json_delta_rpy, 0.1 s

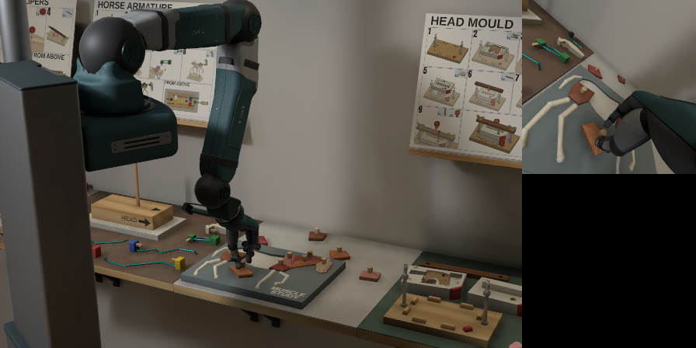R 394 129 48, 0 0 -100, 95 32 0, 10, tips 15 29 124, 15 65 126, 7 43 74. Camera -473 -1338 820, 50 80 -31, 84 -54 -2

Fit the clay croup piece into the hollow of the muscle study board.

{"arm": {"grip": 0.05, "thumb": {"thumb_x": 0.1, "thumb_y": 5.8, "thumb_z": -0.3}, "index": {"index_x": 0.1, "index_y": -6.0, "index_z": 0.0}}}
